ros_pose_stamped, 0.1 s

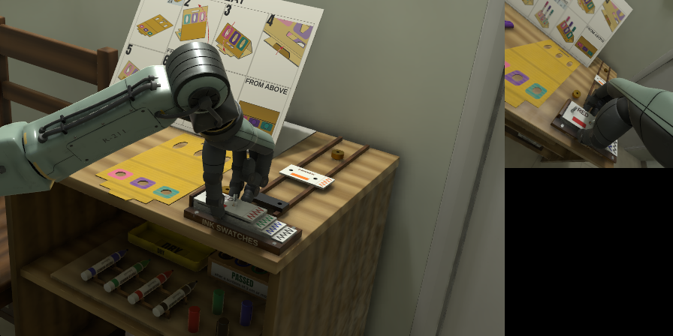R 522 -227 39, 1 -2 -100, 97 25 1, 39, tips 20 26 149, 31 85 150, 8 85 150, -14 51 68. Camera -122 -898 537, 65 63 -43, 73 -68 9
pose: {position: {x: 0.5216, y: -0.2274, z: 0.0387}, orientation: {x: 0.614, y: 0.789, z: -0.002, w: 0.009}}
gripper: {position: 0.0395}
thumb: {thumb_x: 0.0202, thumb_y: 0.0263, thumb_z: 0.1487}
index: {index_x: 0.0314, index_y: 0.0846, index_z: 0.1503}
middle: {middle_x: 0.0083, middle_y: 0.0852, middle_z: 0.1500}
ring: {ring_x: -0.0136, ring_y: 0.0515, ring_z: 0.0675}

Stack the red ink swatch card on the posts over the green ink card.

pose: {position: {x: 0.5215, y: -0.2274, z: 0.0365}, orientation: {x: 0.614, y: 0.789, z: -0.002, w: 0.010}}
gripper: {position: 0.0249}
thumb: {thumb_x: 0.0214, thumb_y: 0.0373, thumb_z: 0.1467}
index: {index_x: 0.0307, index_y: 0.0785, index_z: 0.1492}
middle: {middle_x: 0.0081, middle_y: 0.0804, middle_z: 0.1487}
